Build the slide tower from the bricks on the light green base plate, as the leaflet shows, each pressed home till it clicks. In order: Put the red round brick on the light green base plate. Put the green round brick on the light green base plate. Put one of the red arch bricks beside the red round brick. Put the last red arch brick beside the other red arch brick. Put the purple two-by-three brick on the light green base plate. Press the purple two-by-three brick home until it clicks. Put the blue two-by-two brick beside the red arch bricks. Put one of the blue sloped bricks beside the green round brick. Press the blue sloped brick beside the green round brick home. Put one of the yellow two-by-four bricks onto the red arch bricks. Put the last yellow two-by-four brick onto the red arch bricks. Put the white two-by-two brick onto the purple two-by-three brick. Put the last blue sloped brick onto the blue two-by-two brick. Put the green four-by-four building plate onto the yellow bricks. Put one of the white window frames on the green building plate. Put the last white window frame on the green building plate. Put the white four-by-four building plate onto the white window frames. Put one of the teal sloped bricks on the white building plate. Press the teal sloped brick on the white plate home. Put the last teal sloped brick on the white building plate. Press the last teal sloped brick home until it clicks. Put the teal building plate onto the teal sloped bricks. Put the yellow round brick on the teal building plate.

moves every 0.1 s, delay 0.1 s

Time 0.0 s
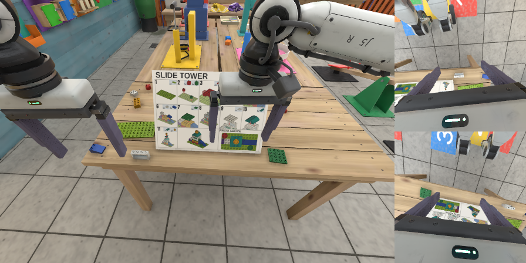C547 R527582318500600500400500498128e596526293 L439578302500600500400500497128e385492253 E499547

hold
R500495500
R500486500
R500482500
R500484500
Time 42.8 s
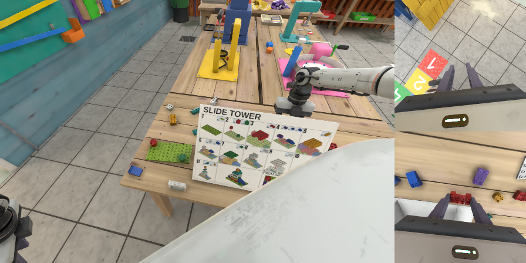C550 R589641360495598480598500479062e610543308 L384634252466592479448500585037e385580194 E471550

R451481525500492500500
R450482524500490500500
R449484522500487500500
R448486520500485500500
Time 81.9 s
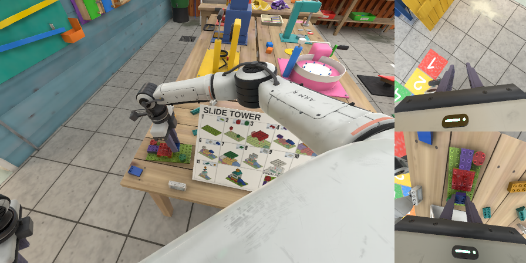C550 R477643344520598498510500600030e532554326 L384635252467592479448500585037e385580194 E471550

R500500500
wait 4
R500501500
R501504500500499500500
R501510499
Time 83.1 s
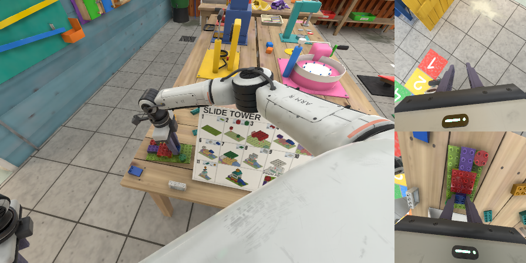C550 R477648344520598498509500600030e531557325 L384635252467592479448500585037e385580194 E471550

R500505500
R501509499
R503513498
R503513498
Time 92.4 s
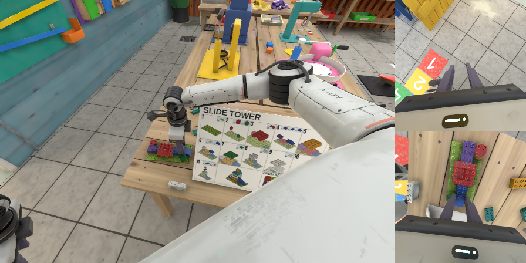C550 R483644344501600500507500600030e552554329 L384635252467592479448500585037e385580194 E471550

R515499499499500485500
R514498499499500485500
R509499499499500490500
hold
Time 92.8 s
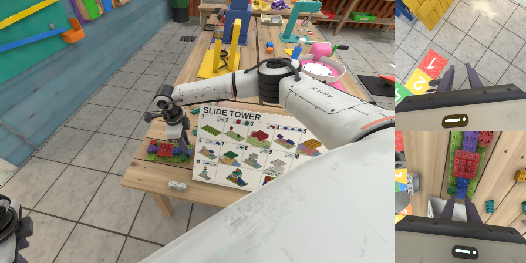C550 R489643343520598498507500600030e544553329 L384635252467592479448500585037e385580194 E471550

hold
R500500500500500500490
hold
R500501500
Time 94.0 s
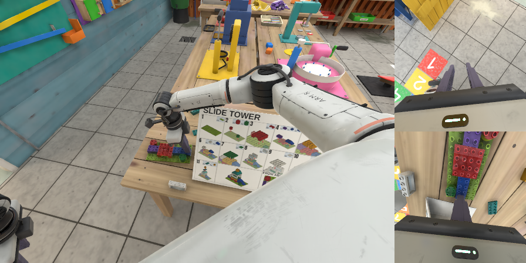C550 R490649344523597499507499600000e542556328 L384635252466592480448500585037e385580195 E471550

R502501499
R500487501
R498465505500500500500
R498447508501501501540
R500444516500503502540
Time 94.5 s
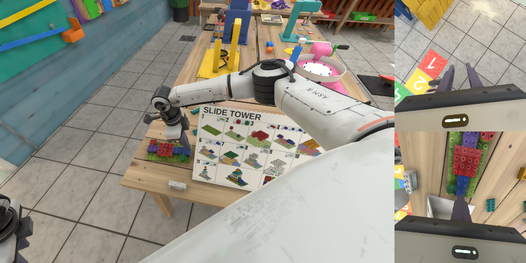C550 R490641344523597498507500600000e543552329 L384635252467592479448500585037e385580194 E471550

R500447525500504503540
R501451533500504504540
R503456539500506505540
R506462545501507506540
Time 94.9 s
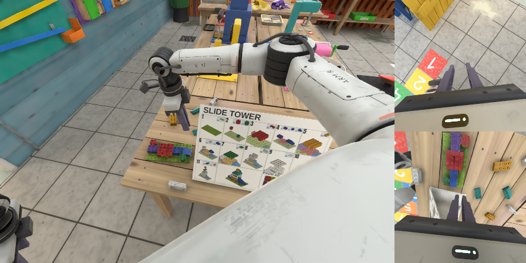C550 R490618354518598498512500599021e547541331 L384635252467592479448500585037e385580194 E471550

R510468548501508506536
R517475550502509507500
R523482550503509508500
R532492548504510509500
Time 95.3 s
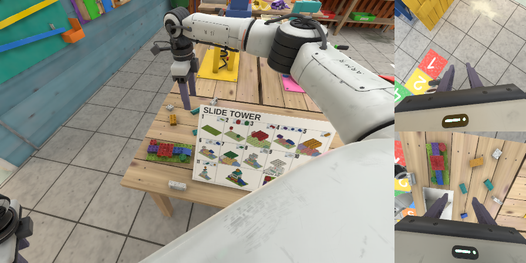C550 R494603375508600497524501597076e548535331 L384635252467592479448500585037e385580194 E471550

R539500543504511509500
R545510536504510509500
R547518528504510508500
R547526520504509507500
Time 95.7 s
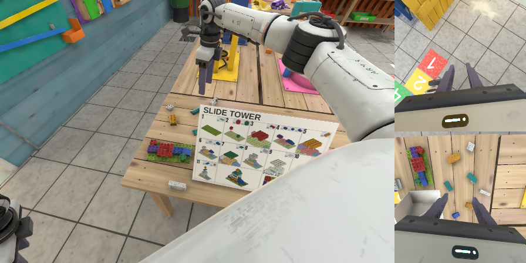C550 R511603394494600502539501592076e558536331 L384635252467592479448500585037e385580194 E471550

R545532515504507506500
R542540510503506505500
R537545506502506504500
R528548503502504503500
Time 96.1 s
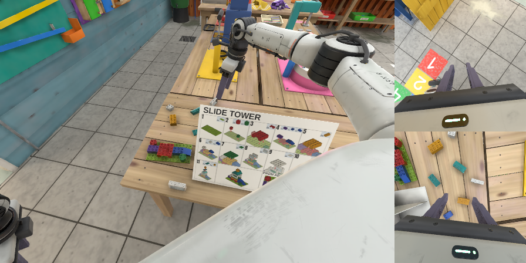C550 R531617401485599508550500587076e574544329 L384635252467592479448500585037e385580194 E471550

R519547502502503502500
R511542501
R505534500
R501524500
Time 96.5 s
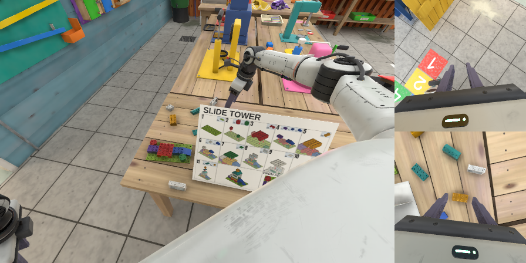C550 R540637402483598511554500584076e577553326 L384635252467592479448500585037e385580194 E471550

R500516500
R500508500
hold
hold
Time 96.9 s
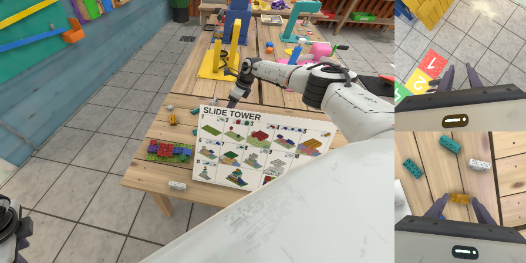C550 R540645402483598511554500584076e574556326 L384635252467592479448500585037e385580194 E471550

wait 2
R501502499
R502505499500501501500
R502514499
R501520500500500500500
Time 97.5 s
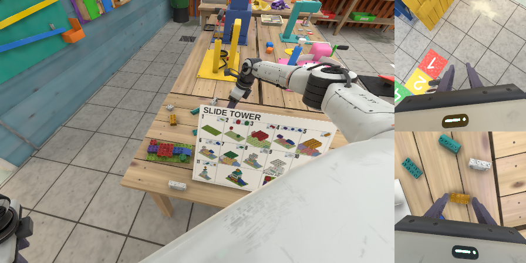C550 R541646402482598511554500584076e575557326 L384635252467592479448500585037e385580194 E471550

R499516500
R499507500
R500502500
hold
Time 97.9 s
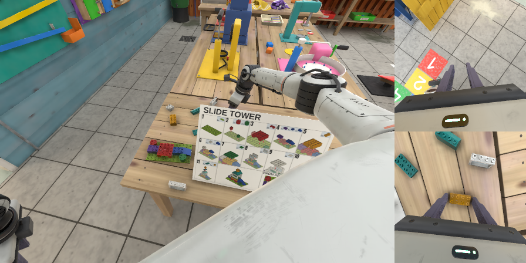C550 R541652402482598511554500584076e571560326 L384635252467592479448500585037e385580194 E471550

hold
R500500500500500500460
R500500500500500500460
R500500500500500500460
hold
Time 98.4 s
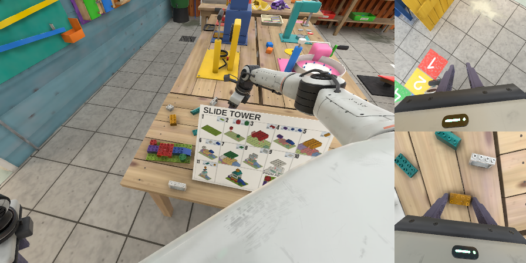C550 R541652402482598511554500584066e571560326 L384635252467592479448500585037e385580194 E471550

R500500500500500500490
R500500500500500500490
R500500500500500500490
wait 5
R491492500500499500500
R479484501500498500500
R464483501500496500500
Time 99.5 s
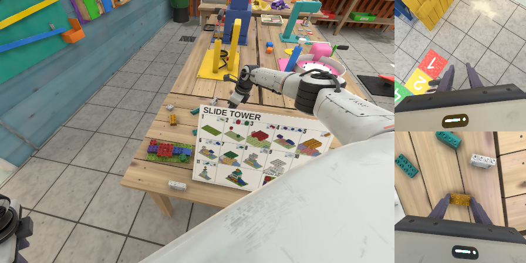C550 R539651402482598511554500584062e571560326 L384635252467592479448500585037e385580194 E471550

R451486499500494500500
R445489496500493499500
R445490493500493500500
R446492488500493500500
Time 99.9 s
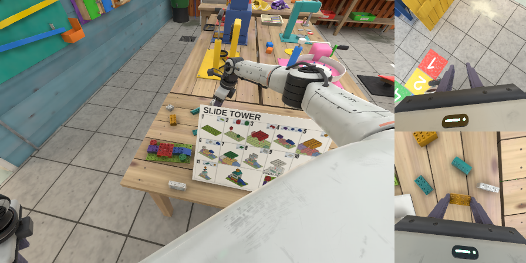C550 R520644401482598510547500588063e561557328 L384635252467592479448500585037e385580194 E471550

R447493484501492500500
R448493479501492500500e483494502
R450493474500492501500e486493502
R454494468499492501500
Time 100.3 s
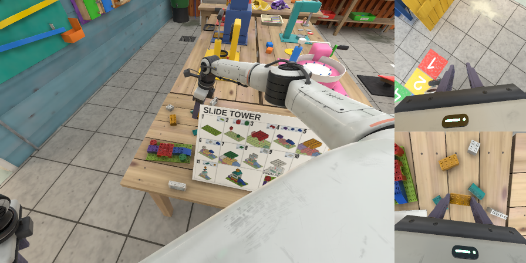C550 R496641394481598508536499593062e551555329 L384635252467592479448500585037e385580194 E471550

R457495464499492501500
R461497460500492500500
R464497457500492500500
R468498454500492500500
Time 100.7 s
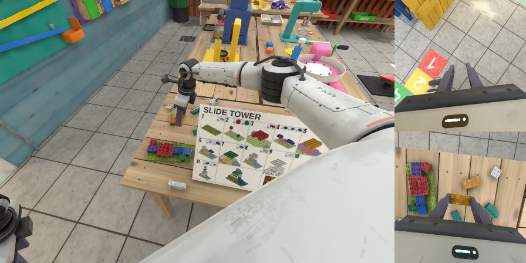C550 R477639378480598506525500597062e547553329 L384635252467592479448500585037e385580194 E471550

R472499452499493500500
R477501453499494500500
R482502457499494500500
R487505464500495501500
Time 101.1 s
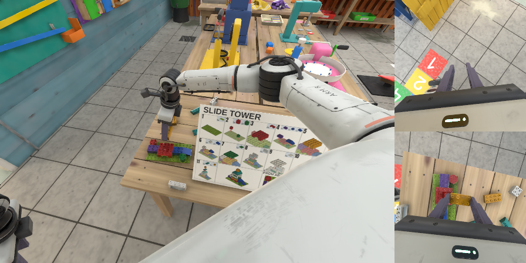C550 R465638358479598503514500599062e546553329 L384635252467592479448500585037e385580194 E471550

R491507472500496501500
R496510485499498500500
R499510495
R500506500
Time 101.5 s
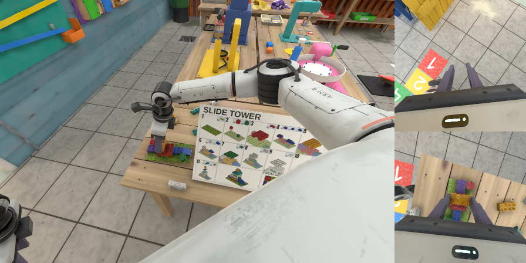C550 R460641346479598502508500600062e545554329 L384635252467592479448500585037e385580194 E471550

R500502501
hold
hold
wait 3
R500502500
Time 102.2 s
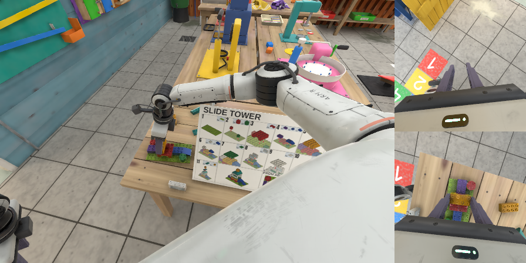C550 R460643346479598502508500600062e544555329 L384635252467592479448500585037e385580194 E471550

R500504500
R500505500
R500506500
R503513498
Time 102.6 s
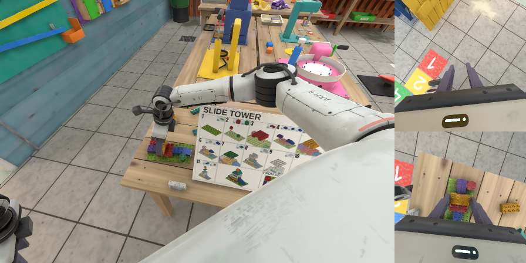C550 R460644346479598502508500600062e544556328 L384635252467592479448500585037e385580194 E471550

R505520497
R506522497
hold
hold
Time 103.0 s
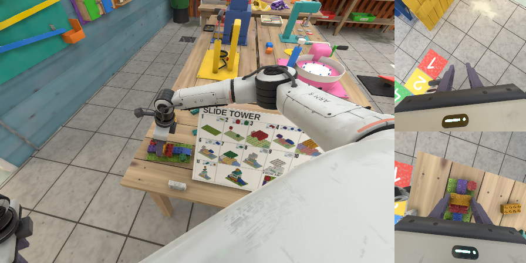C550 R460646346477597503508499600063e545557329 L384635252466592480448500585037e384580195 E471550

hold
R504509498
R502502499499500497510
R501501499499500497507
hold
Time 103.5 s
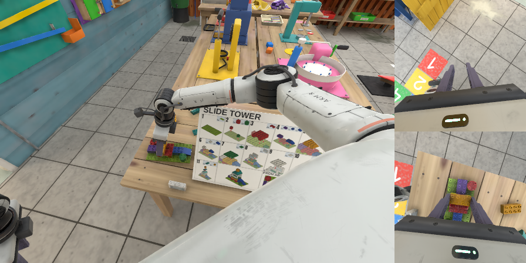C550 R460646346477597502508500600063e545557328 L384635252467592479448500585037e385580194 E471550

hold
hold
R500499500
hold
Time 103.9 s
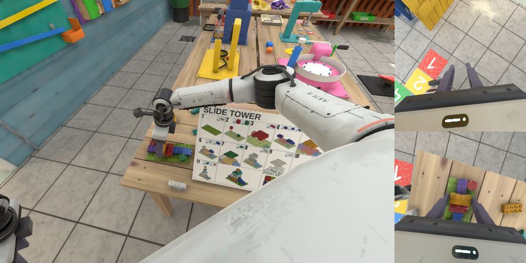C550 R461646346479598502508500600069e544557328 L384635252467592479448500585037e385580194 E471550

hold
hold
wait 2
R500489500
R499477501
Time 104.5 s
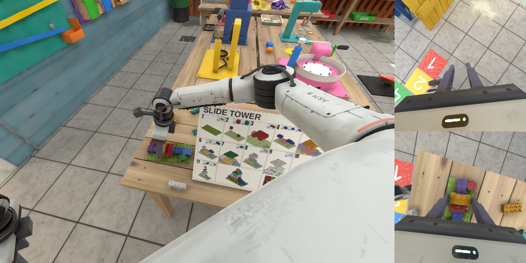C550 R461645345479598502508500600069e544557328 L384635252467592479448500585037e385580194 E471550

R499466502
R501460503
R501455506
R501454509
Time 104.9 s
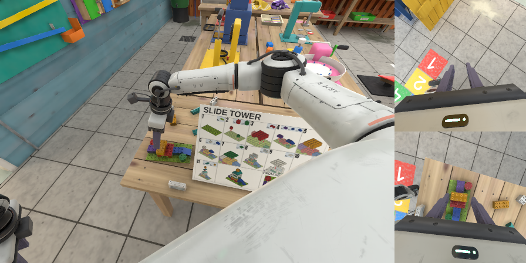C550 R460630347479598502509500600069e546550330 L384635252467592479448500585037e385580194 E471550

R501458510
R501465511
R501473511
R501480509
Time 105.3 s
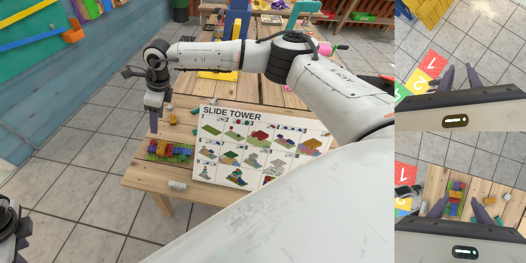C550 R461612351479598502508500600069e547542331 L384635252467592479448500585037e385580194 E471550

R501490505
hold
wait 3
R500500500 B501500499
B507500490
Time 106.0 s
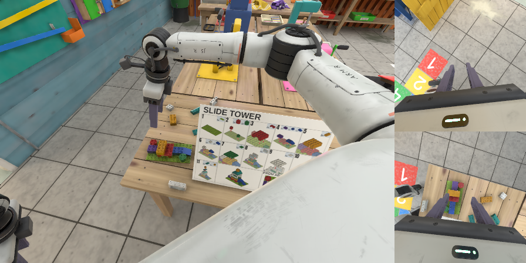C550 R461608353479598502508500600069e547539331 L384635252467592479448500585037e385580194 E471550

B520500473
R500501502 L500500502 B533499456
L500501503 B543498445
R501502502 B546497441
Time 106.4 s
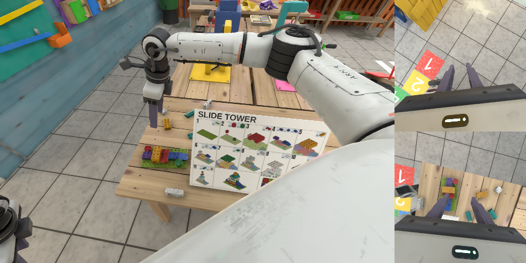C550 R461608353479598502508500600069e547539332 L384635252466592480448500585037e385580194 E471550

L500500501 B543497443
B535498453
B523500469
R499498498 L500500498 B509500486
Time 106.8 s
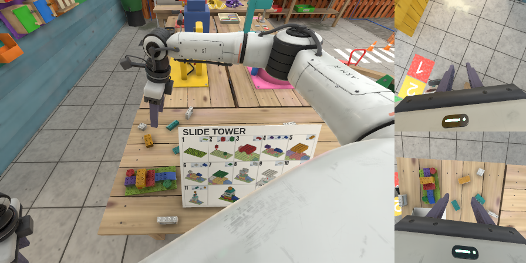C550 R462609353479598501508500600069e548539330 L384635252467592479448501585037e385580194 E471550

L500499497 B501500488
R500498498 L500499497 B498500475
L501500501 B499500458
R501501502 L501500502 B500500445
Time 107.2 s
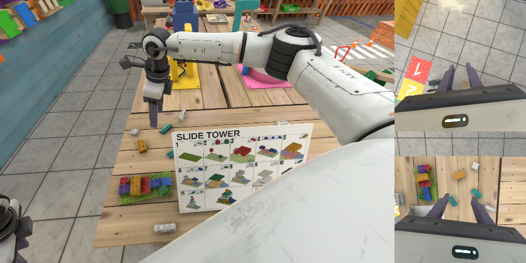C550 R461608353479598502508500600069e547539331 L384635252467592479448500585037e385580194 E471550

R501500501 B501500439
R501500500 B500500441
B500500450
B500500464
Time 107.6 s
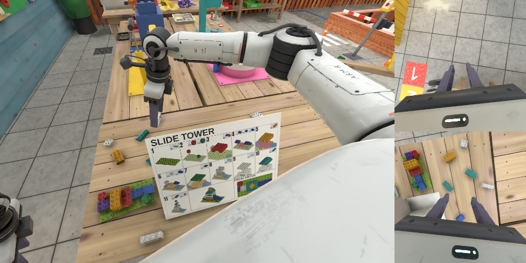C550 R462608353479598502508500600069e548539331 L384635252467592479448500585037e385580194 E471550

R499500499 B500500482
R498500499
L499500499
hold
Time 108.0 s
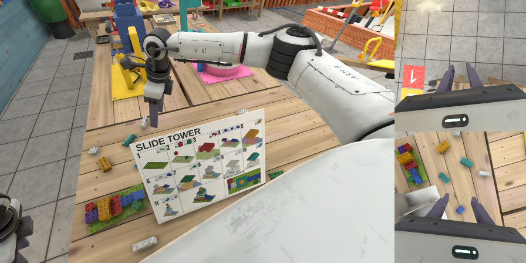C550 R461608353479598502508500600069e547539331 L384635252466592479448500585037e385580194 E471550

hold
L504501515502499497539e498497511
L508502532504498494500e496492524
L511502546505498491500e495488533
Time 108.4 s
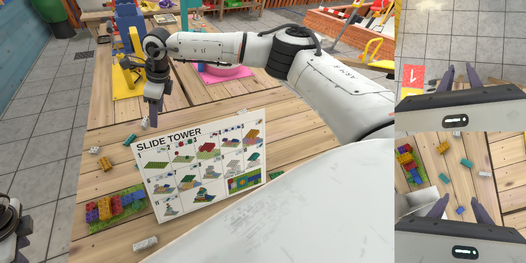C550 R461608353479598502508500600069e547539331 L385635254468593480448500585037e384579196 E471550

L514502555507497490500e496485538
L515502559508497489500e502491538
L515501560509497489500
L515502560509497489500
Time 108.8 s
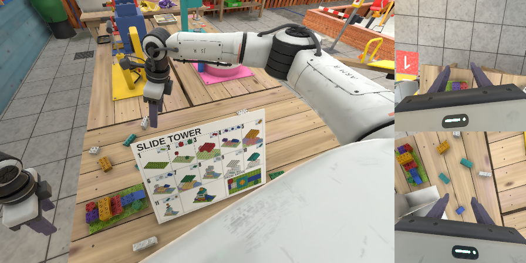C550 R461608353479598502508500600069e547539331 L390636277483598488444500583075e384574212 E471550

L515503560509497489500
L515503560509497489500
L515504559509497489500
L514505556509497490500
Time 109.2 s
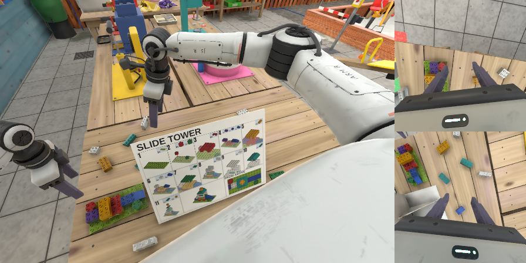C550 R461608353479598502508500600069e547539331 L397637303500600499440500580076e391575229 E471550

L512507551509497492500
L510510541508498493500
L507512530506499495500
L504513516503499498500
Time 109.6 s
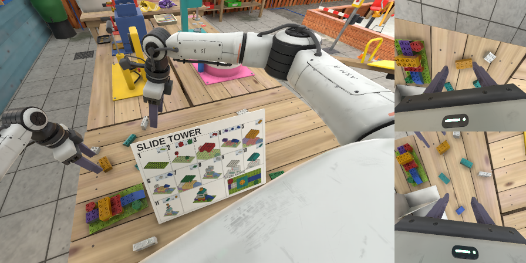C550 R461608353479598502508500600069e547539331 L402640325513598511437500578076e400574243 E471550

L501512506
L499508500
hold
hold
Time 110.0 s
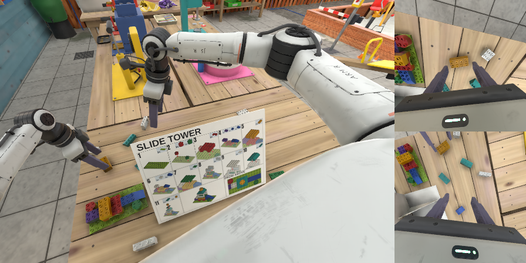C550 R461608353479598502508500600069e547539331 L403644329515598514436499577076e403574246 E471550

hold
hold
L501507499
L501514499
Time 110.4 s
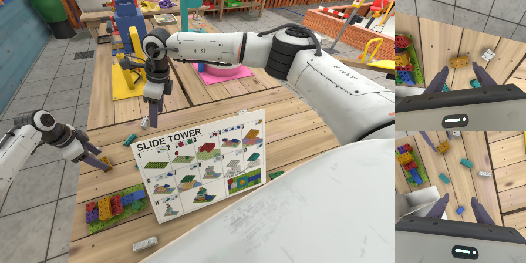C550 R461608353479598502508500600069e547539331 L403645329515598514436499577076e403574246 E471550

L501516499
L501514500
L500510500
hold
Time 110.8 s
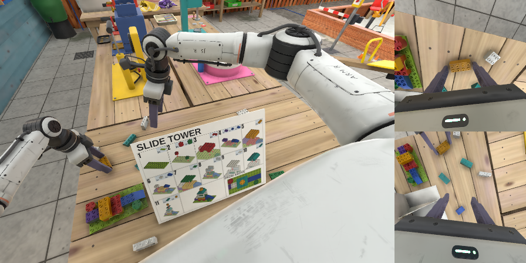C550 R461608353479598502508500600069e547539331 L404651329515598514436499577076e405576246 E471550

L500501500
L500500500500500500460
L500500500500500500460
L500500500500500500460
hold
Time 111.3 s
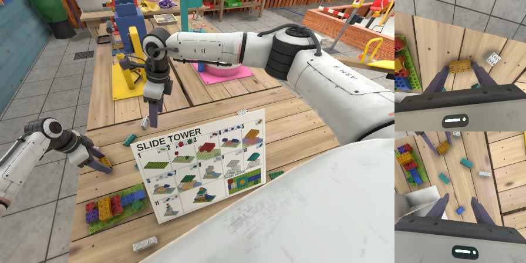C550 R461608353479598502508500600069e547539331 L403652329515598514436499577069e405576246 E471550

L500500500500500500460
L500500500500500500490
L500500500500500500490
L500500500500500500490
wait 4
L504488493500501500500
L510476484500502500500
L518474471500504500500
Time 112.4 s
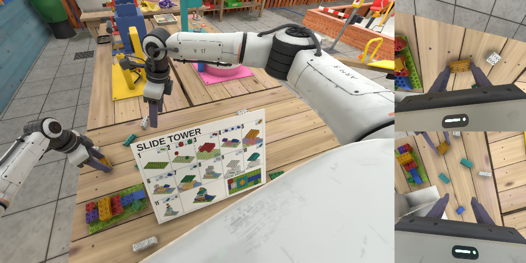C550 R461609353479598502508500600069e547539331 L404650328515598514437499577063e404577244 E471550

L526476460500507499500
L530480454499508499500
L532483451499508499500
L532487452499508499500
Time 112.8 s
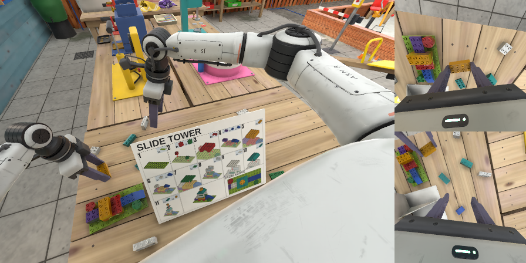C550 R461608353479598502508500600069e547539331 L414639312515598514443497582063e395581229 E471550

L529490455498508499500
L525496462498507499500
L520501470499505499500
L512507482499503499500
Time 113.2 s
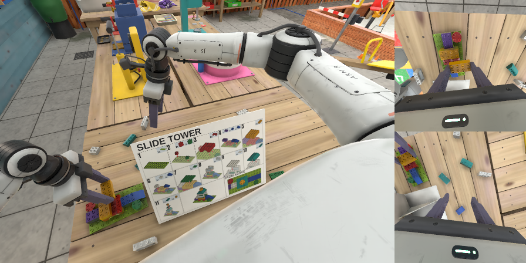C550 R461608353479598502508500600069e547539331 L427635293517598511453498588063e391584216 E471550

L504511493
L501508499
hold
hold
